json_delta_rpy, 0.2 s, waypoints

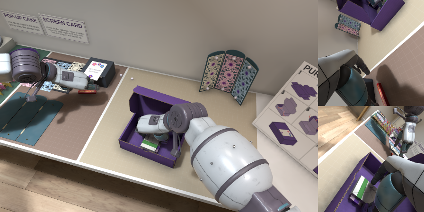R 649 -207 38, 22 -2 -98, 11 99 0, 36, tips 21 20 153, 21 97 155, 9 55 79. L 780 134 72, 51 16 -85, -29 96 0, 63, tips 21 -2 153, 21 -114 155, 9 -55 93. Base. Camera 236 -320 745, 62 14 -77, 26 -97 3

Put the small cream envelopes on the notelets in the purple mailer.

{"right": {"position": {"x": -0.2, "y": 0.0, "z": 0.2}, "grip": 0.34, "thumb": {"thumb_x": 0.1, "thumb_y": -2.7, "thumb_z": -0.1}, "index": {"index_x": 0.2, "index_y": 2.7, "index_z": -0.1}, "middle": {"middle_x": 0.0, "middle_y": 0.0, "middle_z": -0.1}}, "left": {"position": {"x": -0.2, "y": 0.2, "z": 0.4}, "grip": 0.52, "thumb": {"thumb_x": 0.1, "thumb_y": -0.1, "thumb_z": 0.0}, "index": {"index_x": -0.2, "index_y": 0.4, "index_z": -0.1}, "middle": {"middle_x": 0.0, "middle_y": 0.0, "middle_z": -0.4}}, "base": {"forward": -0.1, "left": 0.0, "turn_left": 0.0}}
